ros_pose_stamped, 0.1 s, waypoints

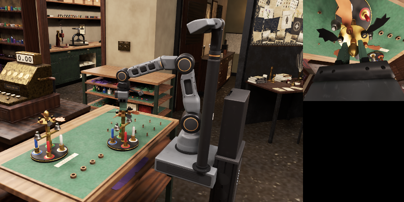R 436 99 243, 1 0 -100, -45 89 0, 25. Base. Camera -302 1276 731, 41 -86 -30, -90 -44 4
pose: {position: {x: 0.4358, y: 0.0987, z: 0.2428}, orientation: {x: -0.231, y: 0.973, z: -0.001, w: 0.004}}
gripper: {position: 0.0253}
base: {forward: 0.0000, left: 0.0000, turn_left: 0.000}

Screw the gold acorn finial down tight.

pose: {position: {x: 0.4346, y: 0.0985, z: 0.2428}, orientation: {x: -0.230, y: 0.973, z: -0.001, w: 0.004}}
gripper: {position: 0.0353}
base: {forward: -0.0003, left: 0.0000, turn_left: -0.001}
